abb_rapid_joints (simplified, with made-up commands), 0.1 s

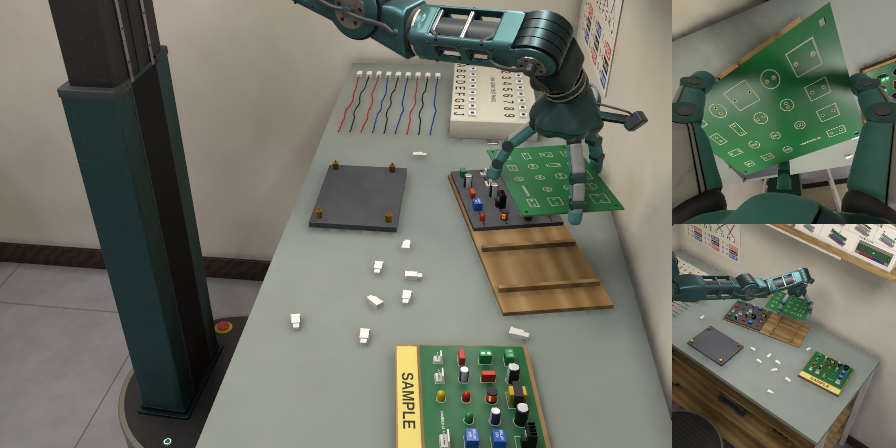R joints 25 67 27 38 -81 108, 666 -200 175, 0 0 -100, -71 -71 0, 148, tips 0 -89 149, 73 42 151, -79 45 148. Torso joints 686. Base. Camera 546 -1153 715, -18 82 -55, 98 20 -4
MoveAbsJ [25.0,67.2,27.1,37.7,-80.9,108.3], v10, fine, tool0;
g_MoveTo 147.8;
Set_thumb [0.0,-89.4,149.3];
Set_index [73.0,42.2,151.0];
Set_middle [-78.6,45.4,148.4];
Set_torso [686.2];
Set_base [0.0,0.0,0.0];

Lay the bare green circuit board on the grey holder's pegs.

MoveAbsJ [25.0,67.1,27.8,37.7,-81.3,108.6], v30, fine, tool0;
g_MoveTo 144.4;
Set_thumb [-2.0,-77.4,153.3];
Set_index [65.2,36.0,154.0];
Set_middle [-66.6,31.4,154.4];
